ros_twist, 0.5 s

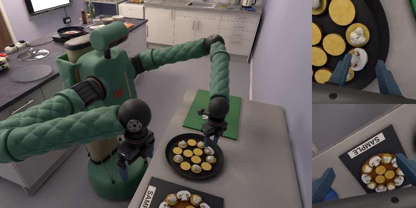R 642 -492 223, 0 0 -100, 8 100 0, 110. L 767 -95 54, 0 0 -100, 53 85 0, 44. Camera 920 -825 775, -44 69 -58, 84 54 1

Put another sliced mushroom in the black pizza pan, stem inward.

right_twist: {linear: {x: -0.001, y: 0.000, z: 0.001}, angular: {x: 0.00, y: 0.00, z: 0.00}}
right_gripper: {position: 0.110}
left_twist: {linear: {x: -0.034, y: 0.201, z: 0.024}, angular: {x: 0.00, y: 0.00, z: -0.21}}
left_gripper: {position: 0.047}
